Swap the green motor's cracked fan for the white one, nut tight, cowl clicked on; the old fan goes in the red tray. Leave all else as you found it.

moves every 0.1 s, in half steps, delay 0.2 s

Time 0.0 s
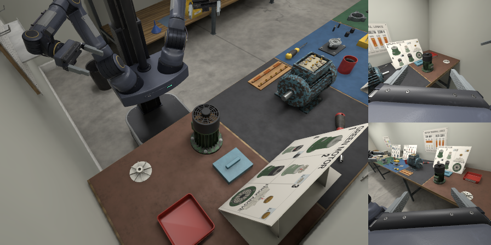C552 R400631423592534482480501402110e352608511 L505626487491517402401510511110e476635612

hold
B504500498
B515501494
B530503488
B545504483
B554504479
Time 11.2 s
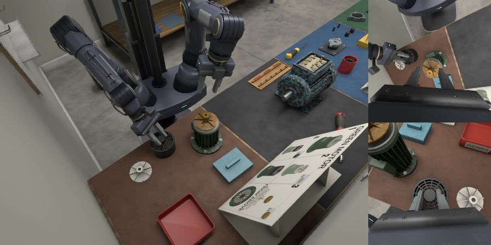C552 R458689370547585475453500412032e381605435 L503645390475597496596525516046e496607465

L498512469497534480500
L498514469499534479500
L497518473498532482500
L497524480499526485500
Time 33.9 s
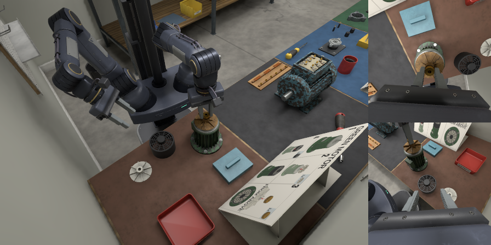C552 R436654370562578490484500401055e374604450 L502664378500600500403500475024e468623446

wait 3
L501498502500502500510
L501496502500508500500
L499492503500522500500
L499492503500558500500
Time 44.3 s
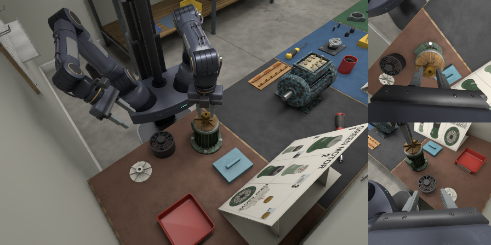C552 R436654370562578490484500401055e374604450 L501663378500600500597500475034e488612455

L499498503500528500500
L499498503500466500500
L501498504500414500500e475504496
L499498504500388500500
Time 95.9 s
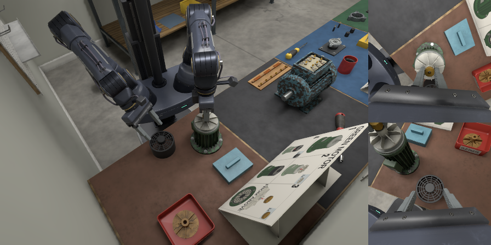C552 R452678373546585476454500411070e376605444 L502665378500600500495500400024e499611456

R499498503 L498498505501552502500
L498498505501550502500
L498498505500532500500
hold
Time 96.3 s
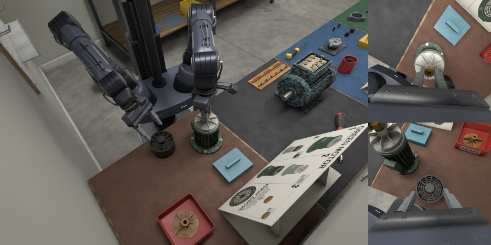C552 R452678373546585476454500411070e376605444 L502665378500600500458500409024e501612457

hold
L499498504501520502500
L499498504503536501500
L499498504502544499500
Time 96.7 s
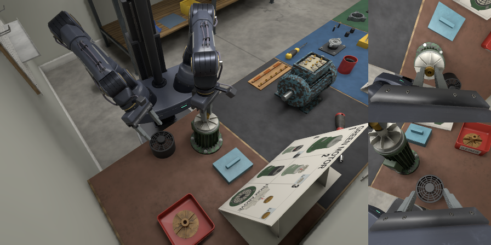C552 R452678373546585476454500411070e376605444 L502665378500600499446500416024e502611457

L499498504500544500500
L501498504500528500500
L501498502500512500500
hold
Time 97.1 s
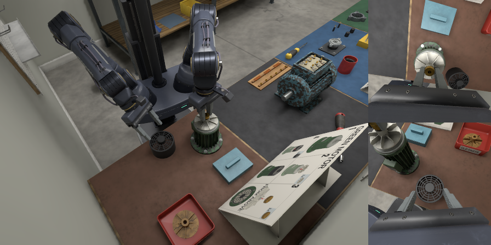C552 R452678373546585476454500411070e376605444 L501665378500600500425500434025e503612457

hold
R508512499500502500484 L501498502500502500525
R515526495
R521536493
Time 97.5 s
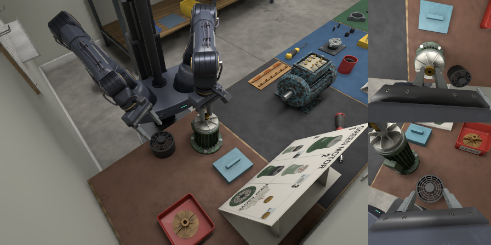C552 R452678373546585476453500412070e376605443 L501665378500600500422500437025e504612456

R520538491
R518534491
R515526495 L501496504
R510514499 L501480504
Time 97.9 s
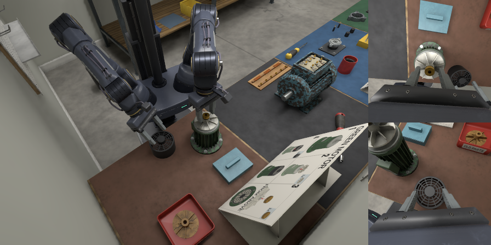C552 R456685371546585476453501412057e379604438 L502665378500600500422500438050e504612456

R504504501498500501460 L504460505
R501498502497500499460 L515450512495500498500
R499498503499500498460 L535454521489500493500
L562468537481500490500
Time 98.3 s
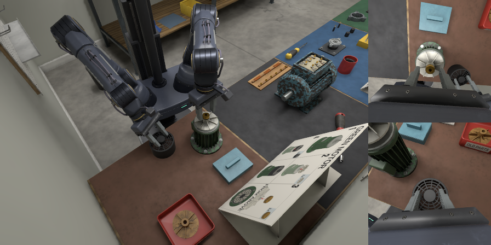C552 R458689370546585476453500412040e382605435 L502661378500600500422500438050e504612456

R501498502 L583484549476500485500
L594492556473500484500e529466611
L594492556472500482500
L592490555472500482500
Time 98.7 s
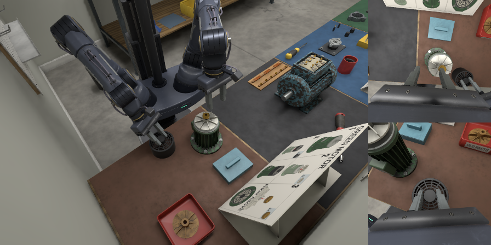C552 R458689370547585475453500412032e382605435 L516654386508599485422498438050e510605476

L589490553473500484500
L591490553473500484500
L583492549476498485500
L563492539481500488500
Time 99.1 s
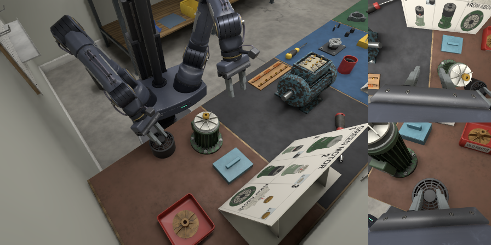C552 R458689370547585475453500412033e382605435 L534653396518593468421495439050e515603493

L544494529487500492500
L522496515
hold
L498498501499500498500
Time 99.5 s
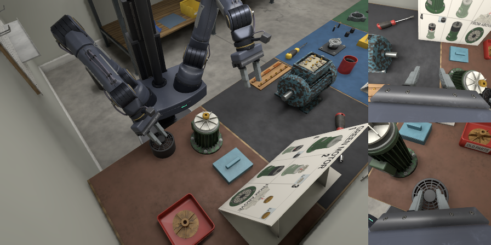C552 R458689370547585475453500412033e382605435 L548652404526585455421492440050e518604507

hold
hold
hold
hold
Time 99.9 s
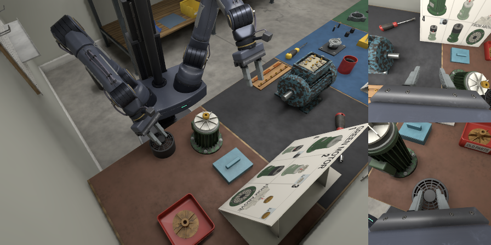C552 R458689370547585475453500412033e382605435 L549651404527585454421493440050e519604508

L498500501
hold
L496498501
hold
L498498501
hold
R499486503500498500500
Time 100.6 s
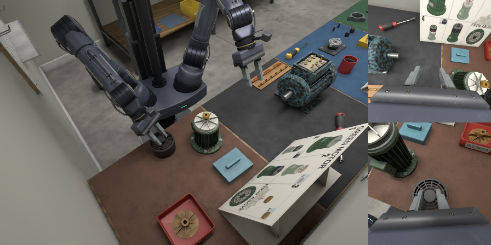C552 R458689370547585475453500412033e382605435 L548651404527585454421493440050e519604508

R499466503500496500500
R501438502500494500500
R501414502500492500500
R499396503500488500500
R499390503500488500500
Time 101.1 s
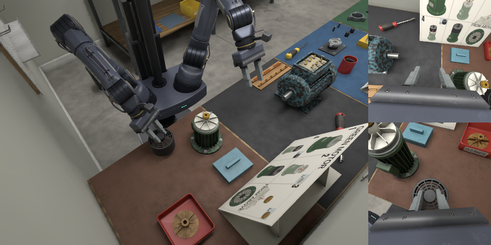C552 R458682370547585477455500411033e380604437 L548651404527585454421493440050e519604508

R506390504500488500500
R515390505500488500500
R535402509500486500500
R564422513500486500500
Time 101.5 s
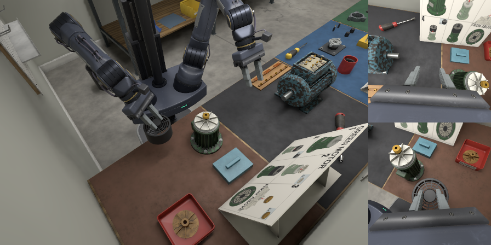C552 R459657371549585481464500407033e379604440 L548651404527585454421493440050e519604508

R587448518500486500500
R602472519499486498500
R607490521499486498500
R607496521499488498500
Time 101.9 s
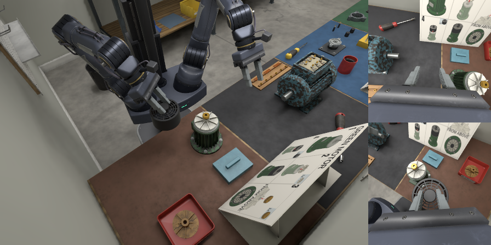C552 R471643373550586486472500404033e384604434 L548651404527585454421493440050e519604508

R603502521499490498500
R593510518499490498500
R572522513500492500500
R539532507500496500500
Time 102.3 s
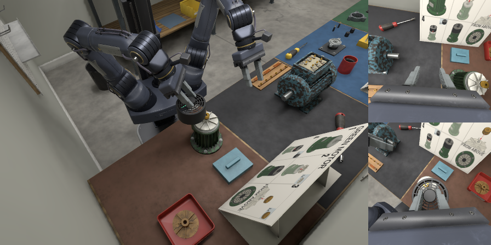C552 R496643377552585491482500402033e402606423 L549651404527585454421493440050e519604508

R510528505
R499514503
hold
hold
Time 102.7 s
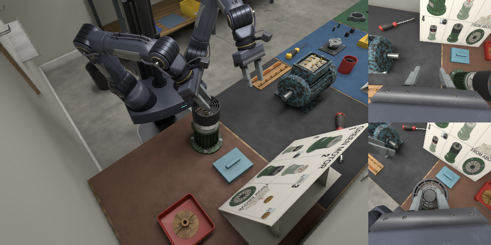C552 R504649378552585492485500401033e405607421 L549651404527585454421493440050e519604508

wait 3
R496498501
hold
hold
R498498501
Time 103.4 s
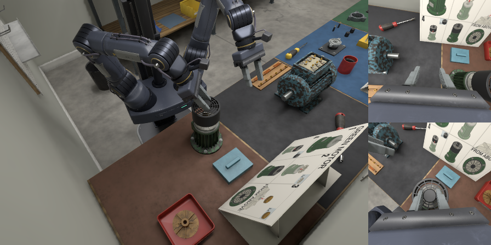C552 R503649378552585492485500401033e405607421 L549652404527585454421493440050e519604508

hold
R498500501
R499512503
R499526503
R498534501
R498536501
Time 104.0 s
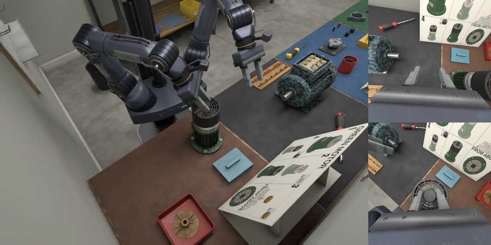C552 R503651378552585492485500401033e405607421 L549651404527585454421493440050e519604508

R499532503
R499528503
R498522501
R498522501
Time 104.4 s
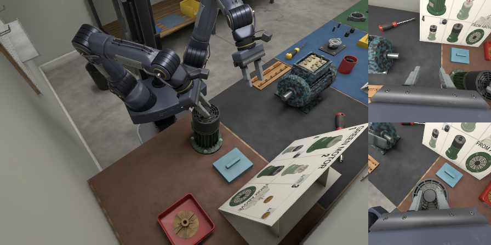C552 R503659378552585492485500401033e404607420 L549651404527585454421493440050e519604508

R498530501
R498538501
R498538501
hold
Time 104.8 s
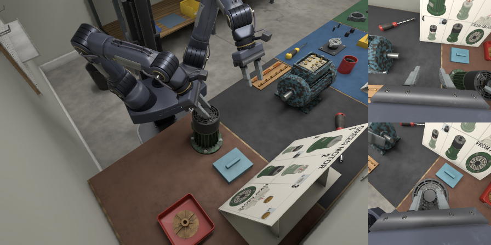C552 R503659378554584491484500401033e403607421 L548651404527585454421493440050e519604508

hold
R498526501
R498514501
R498504501
R498494501
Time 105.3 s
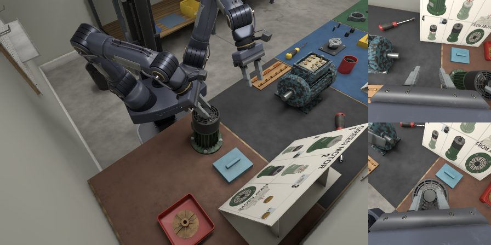C552 R503659378554584491484500401033e403607421 L549652404527585454421493440050e519604508

R498492501
hold
hold
hold
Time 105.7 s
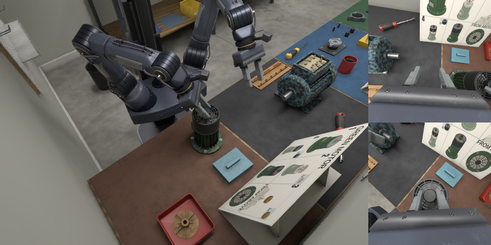C552 R503659378552585492485500401032e404607421 L549651404527585454421492440050e519604508

R498494501
R498496501500500500519
R498498501
hold
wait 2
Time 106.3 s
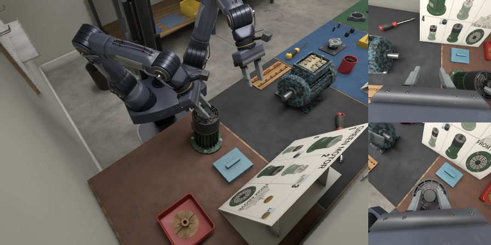C552 R503659378552585492484500401051e404607420 L549651404527585454421493440050e519604508

hold
R497496503500500500528
R489482504
R479464505
R466444506
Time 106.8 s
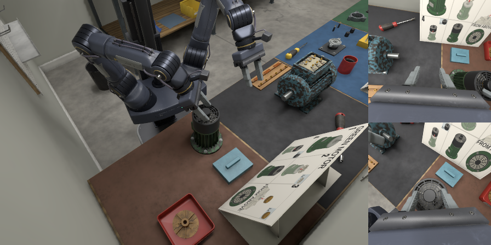C552 R503659378551585492485500401073e404607421 L549651404527585454421493440050e519604508

R458432507
R454426508
R456428507
R462440507
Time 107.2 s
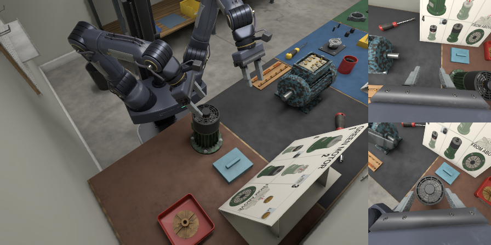C552 R497649379552585492484500401079e400605424 L549651404527585454421493440050e519604508

R474458505
R486480503
R494492502
hold
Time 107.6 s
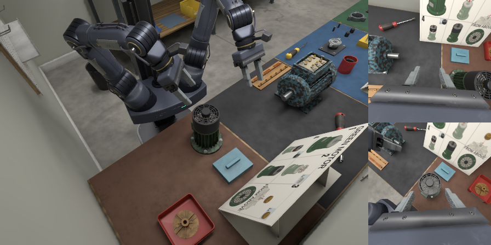C552 R489636380552585492484500401079e396605427 L548651404527585454421493440050e519604508

hold
hold
hold
hold
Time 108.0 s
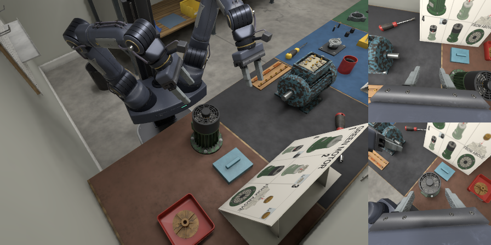C552 R489635380551585492485500401079e396605427 L549651404527585454421493440050e519604508

hold
hold
hold
hold
